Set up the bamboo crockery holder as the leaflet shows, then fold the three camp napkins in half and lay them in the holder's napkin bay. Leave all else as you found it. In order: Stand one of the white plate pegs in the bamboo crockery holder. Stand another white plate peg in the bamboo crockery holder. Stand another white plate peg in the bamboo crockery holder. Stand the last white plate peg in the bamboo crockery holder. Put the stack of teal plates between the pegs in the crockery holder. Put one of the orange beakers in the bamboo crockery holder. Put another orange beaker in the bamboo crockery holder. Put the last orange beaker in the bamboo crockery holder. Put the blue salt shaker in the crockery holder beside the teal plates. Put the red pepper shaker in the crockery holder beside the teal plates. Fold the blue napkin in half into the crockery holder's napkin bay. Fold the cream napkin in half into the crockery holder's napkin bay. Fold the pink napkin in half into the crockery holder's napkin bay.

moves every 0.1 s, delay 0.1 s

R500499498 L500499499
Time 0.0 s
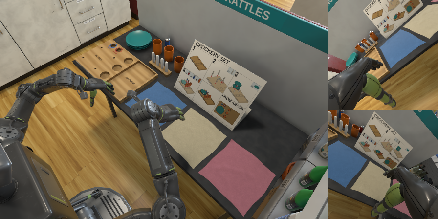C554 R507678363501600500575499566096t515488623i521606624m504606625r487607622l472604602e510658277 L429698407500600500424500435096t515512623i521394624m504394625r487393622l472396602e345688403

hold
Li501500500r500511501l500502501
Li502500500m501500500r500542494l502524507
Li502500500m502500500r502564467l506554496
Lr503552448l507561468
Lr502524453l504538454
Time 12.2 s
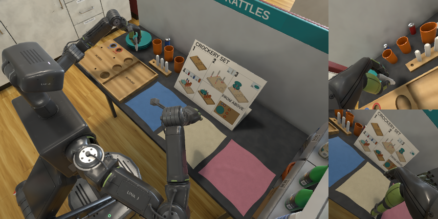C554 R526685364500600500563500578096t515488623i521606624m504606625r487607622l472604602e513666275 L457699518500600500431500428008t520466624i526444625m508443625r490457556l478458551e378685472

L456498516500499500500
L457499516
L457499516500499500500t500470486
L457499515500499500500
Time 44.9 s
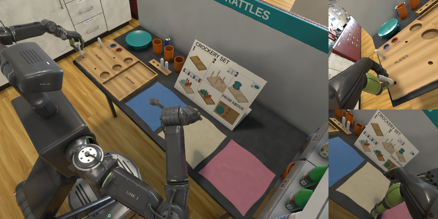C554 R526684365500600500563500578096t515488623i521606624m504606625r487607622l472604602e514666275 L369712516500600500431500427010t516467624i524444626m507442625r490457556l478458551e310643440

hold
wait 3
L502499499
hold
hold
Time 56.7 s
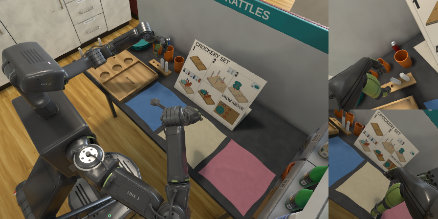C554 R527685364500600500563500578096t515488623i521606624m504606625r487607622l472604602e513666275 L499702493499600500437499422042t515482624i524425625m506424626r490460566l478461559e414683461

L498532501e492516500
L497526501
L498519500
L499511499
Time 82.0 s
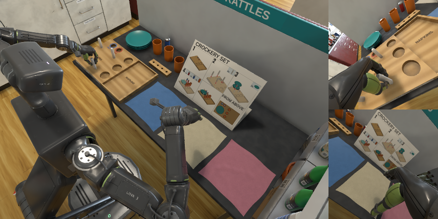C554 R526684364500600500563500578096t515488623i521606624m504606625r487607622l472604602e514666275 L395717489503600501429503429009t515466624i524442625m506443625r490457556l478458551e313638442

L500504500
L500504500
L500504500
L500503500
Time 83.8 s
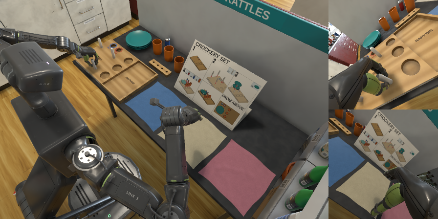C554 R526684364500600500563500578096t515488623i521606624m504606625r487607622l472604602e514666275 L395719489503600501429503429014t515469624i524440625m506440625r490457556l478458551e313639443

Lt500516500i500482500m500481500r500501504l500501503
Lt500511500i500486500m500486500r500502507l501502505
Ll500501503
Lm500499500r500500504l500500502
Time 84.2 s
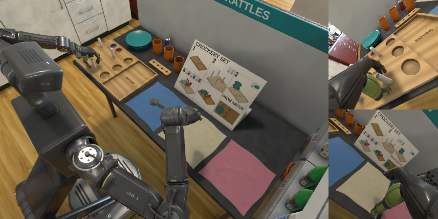C554 R526684364500600500563500578096t515488623i521606624m504606625r487607622l472604602e514666275 L395719489503600501429503429047t515484624i524423625m506422625r490459561l478460555e313639443

Lr500500502l500500502
Lr500500502
Lr500500502
Lr500500502l500500502
hold
Ll501500501
Ll501501501
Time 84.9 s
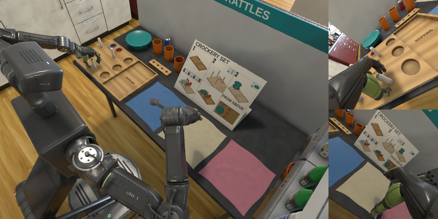C554 R526684364500600500563500578096t515488623i521606624m504606625r487607622l472604602e514666275 L395719489503600501429503429048t515485624i524422625m506422625r490459566l479461559e313639443

L500498499
L500492499
L500484500
L501475500
L502468499500499500500
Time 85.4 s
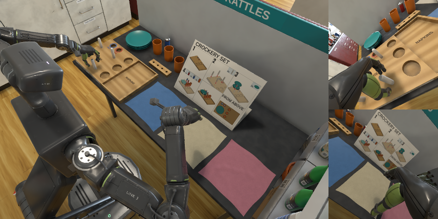C554 R526684364500600500563500578096t515488623i521606624m504606625r487607622l472604602e514666275 L395713489503600501429503429048t515485624i524422625m506422625r490459566l479461560e313636440

L508466497499497500500
L515468496499494501500
L521473494499491502500
L524477494499489502500
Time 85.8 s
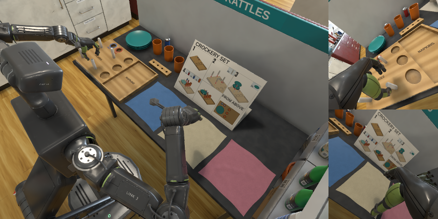C554 R526684364500600500563500578096t515488623i521606624m504606625r487607622l472604602e514666275 L399701488502600501434502425048t515485624i524422625m506422625r490459566l479461560e313634440

L522482495499490501500
L516487496500493501500
L508493498
L503497499500499500500
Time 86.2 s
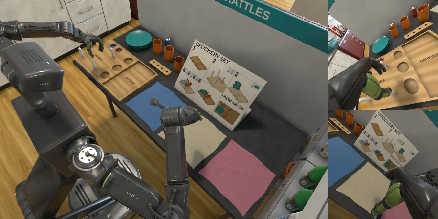C554 R526685365500600500563500578096t515488623i521606624m504606625r487607622l472604602e514666275 L407694486500600500444500417048t515485624i524422625m506422625r490459566l479461560e318638448

hold
hold
hold
B501505500
B503513500
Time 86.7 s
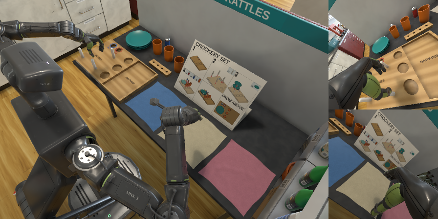C554 R526685364500600500563500578096t515488623i521606624m504606625r487607622l472604602e513666275 L407694486500600500445500417048t515485624i524422625m506422625r490459566l479461560e318638449

B506523500
B508532500
B510541500
B511548499
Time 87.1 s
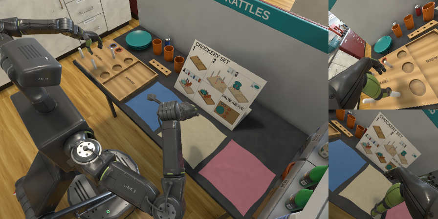C554 R521685374500600500563500578096t515488623i521606624m504606625r487607622l472604602e507666287 L402693496500600500445500417048t515485624i524422625m506422625r490459566l479461560e312638461

B513554499
B514559499
B515562500
B515564500
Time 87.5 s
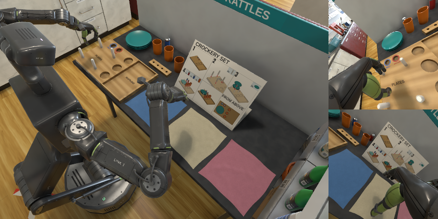C554 R510685395500600500563500578096t515488623i521606624m504606625r487607622l472604602e495666309 L391693518500600500444500417048t515485624i524422625m506422625r490459566l479461560e300638483

B516566500
B516565499
B515563499
B514558500
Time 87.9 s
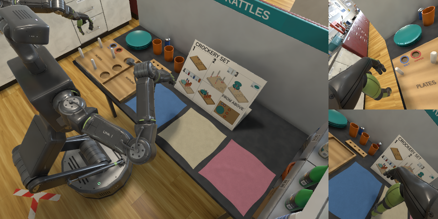C554 R496684421500600500563500578096t515488623i521606624m504606625r487607622l472604602e482666334 L377694544500600500444500417048t515485624i524422625m506422625r490459566l479461560e287638509

B513554500
B512548500
B510541499
B508532500
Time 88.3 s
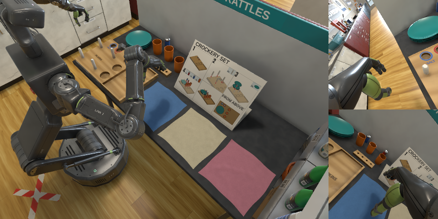C554 R485684442500600499563500578096t515488623i521606624m504606625r487607622l472604602e471666353 L367694564500600500444500417048t515485624i524422625m506422625r490459566l479461560e277638528

B505523500
B503513500
hold
hold
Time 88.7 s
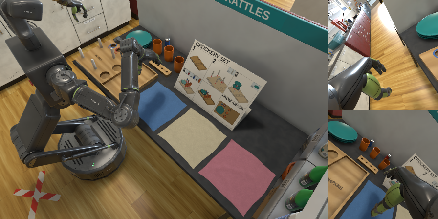C554 R481684450500600499563500578096t515488623i521606624m504606625r487607622l472604602e468666359 L363694572500600500444500417048t515485624i524422625m506422625r490459566l479461560e274638534

hold
hold
hold
Lt498511500i498492500m498494500r500502501l501500502
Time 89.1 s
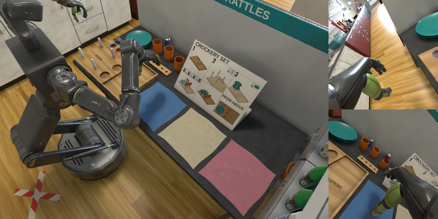C554 R482685449500600500563500578096t515488623i521606624m504606625r487607622l472604602e468666359 L363694571500600500444500417048t515485624i524422625m506422625r490459566l479461560e274638534

Lr500500504l501499503
Li498493500r499500504l499500503
R501500499 Lr499499504l499500503
Lr499499504l499500503
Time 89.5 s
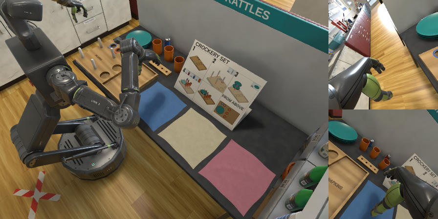C554 R481685449500600500563500578096t515488623i521606624m504606625r487607622l472604602e468666359 L363694571500600500444500417065t513495624i522414625m504416625r490460570l479461563e274638534

Li499499500r499499504l499499504
Lr499499504l499499504
Lr500499504l499499504
Lr500499504l500499504
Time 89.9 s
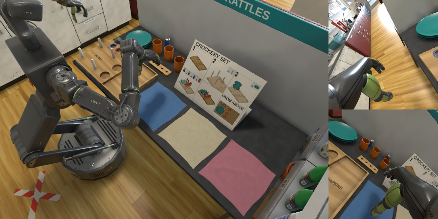C554 R482685449500600500563500578096t515488623i521606624m504606625r487607622l472604602e468666359 L363694571500600500444500417066t513496624i521413625m504416625r488459575l477460568e274638534

Lr500498504l500499504
Lr500498504l500499504
Lr500498504l500498504
Rt501506502m500492500r500495500l500495503 Lr500498504l500498504
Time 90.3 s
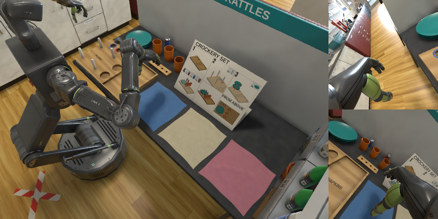C554 R482685449500600500563500578096t515488623i521606624m504606625r487607622l472604602e468666359 L363694571500600500444500417066t513496624i521413625m504416625r488457580l477459573e274638534

Rt502509501i501499500m500486501r500486503l499489506 Lr500498504l500498504
Rt502508501m500486501r500486503l499489505 Lr500498504l500498503
Rt502507500i500498501m500486500r500487501l500492503 Lr500497504l500498503
Rt501507500i500494501m500490499l501495502 Lr500497504l500497503
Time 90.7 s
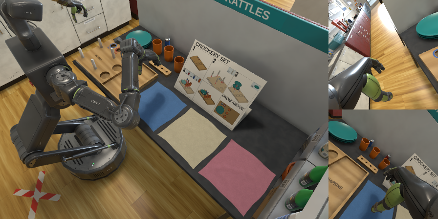C554 R482685449500600500563500578087t517497625i522604624m504592626r488593624l471593608e468666359 L363694571500600500444500417066t513496624i521413625m504416625r488454585l477457577e274638534

Rt501506500r500495499l501494501 Lr500497504l500497503
Ri500497501r500495499l501495501 Lr500497504l500497503
Ri500495500l500498500 Lr500497504l499497503
Ri500496500r500496499l501500500 Lr500497504l499497503
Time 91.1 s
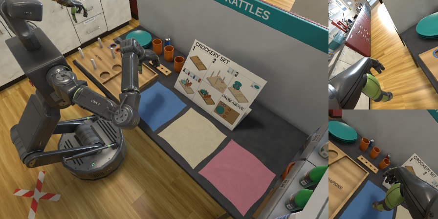C554 R482685449500600500563500578074t518503625i522599626m504584625r488585623l472587609e468666359 L363694571500600500444500417066t513496624i521413625m504416625r488451590l477453581e274638534

Ri500498500 Lr500496504l500497503
Ri500495500r500498499 Lr500496504l500497503
Lr500496504
Ri500496500l499500500 Lr500496503l500499502
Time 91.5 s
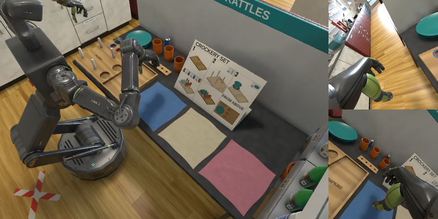C554 R482685449500600500563500578070t518504625i522593626m504584625r488582622l473587609e468666359 L363694571500600500444500417066t513496624i521413625m504416625r488446595l476449585e274638534

Ri500496499 Lr500496503l500499502
Lr500496503
Lr500495503l500499502
R501500499 Lr500496503
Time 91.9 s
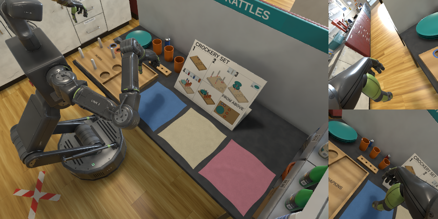C554 R482685449500600500563500578067t518504625i521587625m504584625r488582622l472587609e468666359 L363694571500600500444500417066t513496624i521413625m504416625r488441600l476448587e274638534

hold
Lr500499502l501499502
Lr500499502
hold
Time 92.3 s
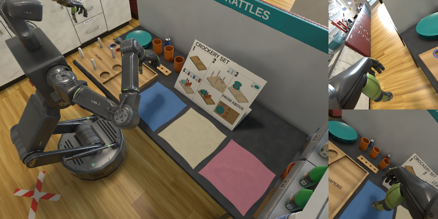C554 R482685449500600500563500578067t518504625i521587625m504584625r488582622l472587609e468666359 L363694571500600500444500417066t513495624i521413625m504416625r488438602l477447589e274638534

Lr500499502l500499502e499508503
Le497522507
Lr500499502e496531509
Lr500499502l500499502e499530509
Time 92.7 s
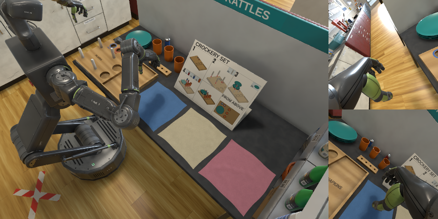C554 R482685449500600500563500578067t518504625i521587625m504584625r488582622l472587609e468666359 L363693571500600500444500417066t513495624i521413625m504416625r489437605l477446591e274642535

Le501526508
Lr500499502e500522506
L500500499r500499502l500499502e500516504
Lr499498502e501515504
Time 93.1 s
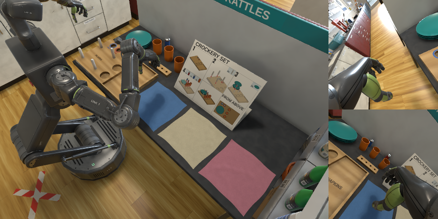C554 R482685449500600500563500578067t518504625i521587625m504584625r488582622l472587609e468666359 L363694572500600500444500417066t513495624i521413625m504416625r489435607l477445593e274653538

Lr499498502
Lr500498502l500499502e501509503
L499500500e501510503
Lr500499502e501508502
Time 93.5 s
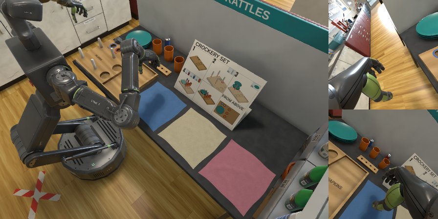C554 R482685449500600500563500578067t518504625i521587625m504584625r488582622l472587609e468666359 L363694571500600500444500417066t513495624i521413625m504416625r488433610l477444596e274659540

Lr500499502l500499502
Lr500499502l500498502e501504502
Lr500498502
Ll500498501e500505502
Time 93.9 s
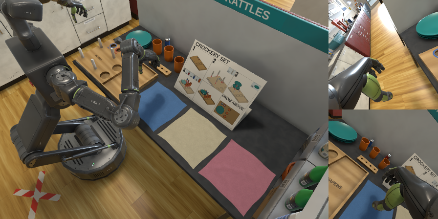C554 R482685449500600500563500578067t518504625i521587625m504584625r488582622l472587609e468666359 L363694571500600500444500417066t513495624i521413625m504416625r488431612l477442598e274661540

Lr500498502l500498501
Lr500498502l500499501
R499499503500502501500 L503499500499499500500l500499501
R498499507501504502500 L506499500498498499500r500498502l500499501
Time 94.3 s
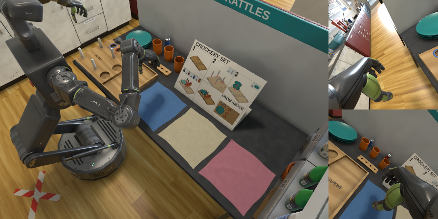C554 R482685449500600500563500577067t518504625i521587625m504584625r488582622l472587609e469666360 L363694571500600500444500417066t513495624i521413625m504416625r488429615l476440600e275662541

R498500512501507503500 L510499500497497499500r500498502l500499501
R497501515501509503500 L513499500496495500500r500498501l500499501e515504512
R495501520502512505500 L517499500495494500500r500498501l500499501
R494501524502514506500 L520498500495493499500r500498501l500499501
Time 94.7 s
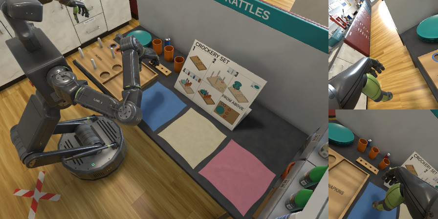C554 R480685454495600502572502570067t518504625i521587625m504584625r488582622l472587609e472666367 L368693571501600495449496414066t513496624i521413625m504416625r488426617l476439601e282664546

R494501526502515506500 L522498500495492499500l500499501
R494500526502516506500 L522498500494492499500r500498501l500499501
R493500526503516506500 L521499500494492499500r500498501l500499501
R493500526503515506500 L521498500494492499500r500498501l500499501
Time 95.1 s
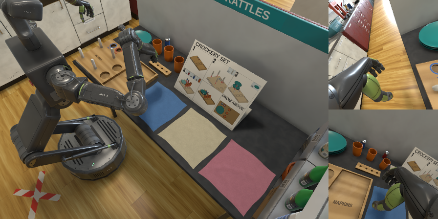C554 R477685466486599507585508552067t518504625i521587625m504584625r488582622l472587609e477667382 L377693571504599486459489409066t513496624i521413625m504416625r488424618l476438602e294668553

R493501525502515506500 L521498499494492499500r500498501l500499501e522490510
R493501525502516506500 L521498499494492499500r500498501l500498501
R493500525503516506500e503495530 L521497499495492499500
R493500525503516506500 L521499498494492499500r500498501l500498501
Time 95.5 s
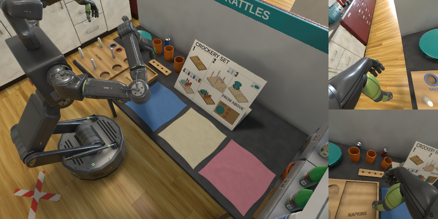C554 R474686476480597514593514534067t518504625i521587625m504584625r488582622l472587609e479666393 L386693572507598479469482407066t513496624i521413625m504416625r488422619l476436603e301666556

R493500524503515506500 L521498499494492499500
R493501524503515507500 L521498500494492499500l500499501
R494501524503516507500 L521498500494492499500r500498501l500499501
R494501523502516506500e497477519 L520499499494492499500l500499501e517490503
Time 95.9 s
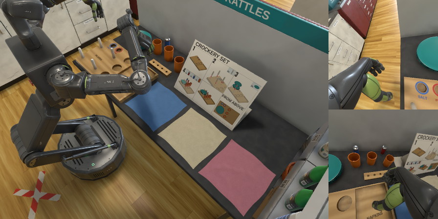C554 R471686489474594524597524510067t518504625i521587625m504584625r488582622l472587609e478665408 L396693571511595470481472406066t513496624i521413625m504416625r488420620l476434605e315667559

R494501522502515506500e497473516 L519499499494492499500l500498501
R495500520503515506500e496485519 L518498500495492498500r500499501
R495502520503515506500e496498521 L519500499494493499500l500498501
R496503520503516506500e495496521 L519501500494492499500l500498501
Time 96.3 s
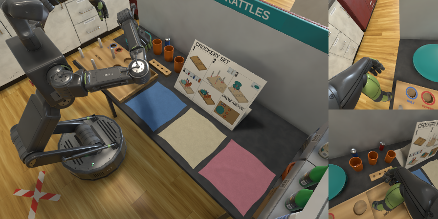C554 R468687499472590533594533489067t518504625i521587625m504584625r488582622l472587609e477658416 L405692571517591463491464407066t513496624i521413625m504416625r488418621l476432606e322664560

R496503519503516506500e495492518 L518501500494492499500e518496499
R496502518503516506500e494493519 L517500500494492499500l499498501
R496503518503515506500 L517500500495492499500l499498501
R496504519503515507500 L519502500495492499500
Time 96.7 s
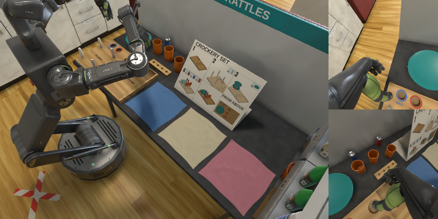C554 R467689507472587542586541471067t518504625i521587625m504584625r488582622l472587609e475656422 L412693572522588458500456410066t513496624i521413625m504416625r488418622l476430607e328663561

R497507526503515506500 L526504502494493499500l500498501
R497511534502514506500 L535507503494493499500l500498501
R498516537502514506500 L540510504495492499500l500498500
R501518535503515506500 L539513505495492499500l500497500
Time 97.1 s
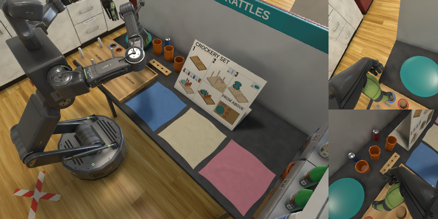C554 R465693522474582551572552453067t518504625i521587625m504584625r488582622l472587609e468658437 L426696573529583452511448416066t513496624i521413625m504416625r488418622l475427608e344664559

R503520530503516506500 L537515507495492498500
R505520526503516506500 L535516507495492498500
R505518521503514505500 L531514506495493499500
R504516518503512504500 L525512505496494499500l500499501
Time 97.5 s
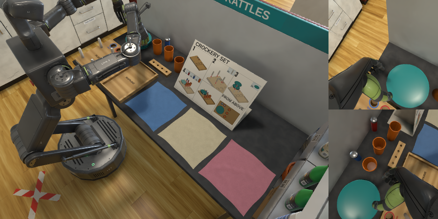C554 R467702536480578559554559441067t518504625i521587625m504584625r488582622l472587609e462663448 L442703577536578449519440422066t513496624i521413625m504416625r488418622l475424608e360666554

R503512513502509503500 L519508504497495499500
R502508509501506502500 L513506503498496499500l500499500
R501504504501503501500 L507502501l499497500
L502500499
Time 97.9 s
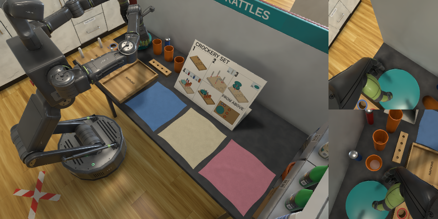C554 R468707542483576563544563436067t518504625i521587625m504584625r488582622l472587609e458664453 L450707579540575447523436427066t513496624i521413625m504416625r488418622l475423609e368666549

Ll500498500
Ll500499500
Ll500499500
hold
Ll500499500
hold
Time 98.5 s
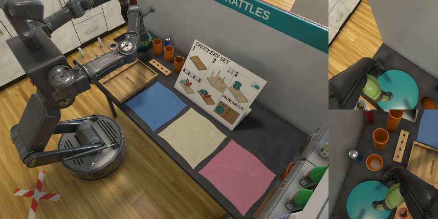C554 R468707542483576563544563436067t518504625i521587625m504584625r488582622l472587609e458665452 L450707579540575448523437426066t513496624i521413625m504416625r488418622l474419609e368666549

R499498499 L499498497l500499500
R499497498 L499498496
hold
Ll500499500
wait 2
R499504499 L499504498
